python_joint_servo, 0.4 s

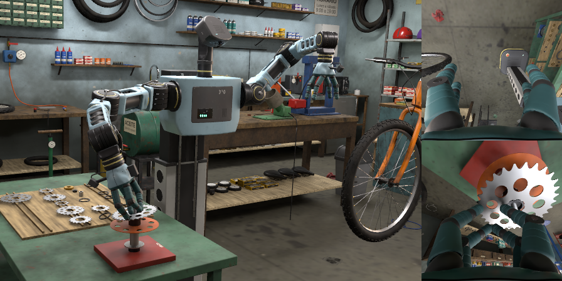R joints 83 71 -96 53 -61 72 18, 518 -538 153, 25 31 -91, -75 66 2, 26, tips 19 -21 131, 19 21 131, -19 6 127, -19 -6 126. L joints 12 128 10 107 133 -98 109, 353 367 445, 0 0 -100, 0 -100 0, 112, tips 19 66 131, 19 -66 131, -19 -66 131, -19 66 131. Torso joints 718. Base. Camera 1721 -1132 595, -81 57 -17, 57 82 4
right.servo_j([1.455, 1.240, -1.667, 0.929, -1.068, 1.253, 0.308])
right.gripper.move(0.026)
right.move_thumb(0.019, -0.021, 0.131)
right.move_index(0.019, 0.021, 0.131)
right.move_middle(-0.019, 0.006, 0.127)
right.move_ring(-0.019, -0.006, 0.126)
left.servo_j([0.203, 2.239, 0.175, 1.861, 2.325, -1.716, 1.908])
left.gripper.move(0.112)
left.move_thumb(0.019, 0.066, 0.131)
left.move_index(0.019, -0.066, 0.131)
left.move_middle(-0.019, -0.066, 0.131)
left.move_ring(-0.019, 0.066, 0.131)
torso.move(0.718)
base.move(0.000, 0.000, 0.000)

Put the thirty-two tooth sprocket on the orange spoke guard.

right.servo_j([1.493, 1.231, -1.693, 0.980, -1.176, 1.257, 0.394])
right.gripper.move(0.012)
right.move_thumb(0.019, -0.006, 0.126)
right.move_index(0.019, -0.001, 0.122)
right.move_middle(-0.019, 0.000, 0.123)
right.move_ring(-0.019, 0.000, 0.123)
left.servo_j([0.205, 2.238, 0.174, 1.862, 2.324, -1.716, 1.908])
